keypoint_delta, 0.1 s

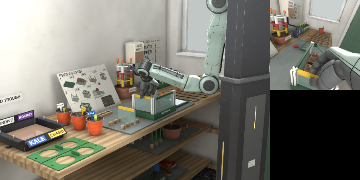R 44 537 1966, -31 91 29, 65 -2 76, 9, tips 19 41 148, 31 68 150, 8 69 150, -13 52 67. Camera 684, 0 25 97, 100 1 0

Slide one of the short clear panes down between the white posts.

R491477493495500491507500506t500495501i500507500m500507500r500499503
